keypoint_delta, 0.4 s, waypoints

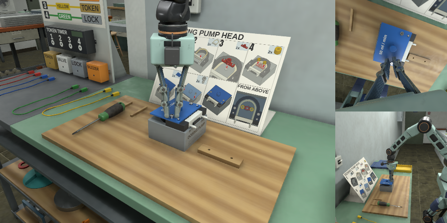R 11 273 550, 0 100 0, 100 0 -4, 11. Base. Camera 1191, 0 45 89, 100 0 0

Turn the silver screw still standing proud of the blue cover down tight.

R493499498503500466501500533 B500500500
